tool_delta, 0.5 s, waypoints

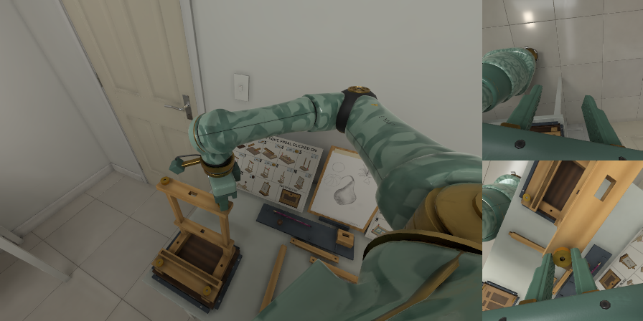R -48 407 297, 0 100 0, -32 0 95, 23. L -515 397 -47, 1 100 -1, -71 1 70, 54. Base. Head -35 42. Camera 765, 0 67 74, 100 0 0

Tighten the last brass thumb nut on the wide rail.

R500500500500500573477 L500500500 B500500500 E500500
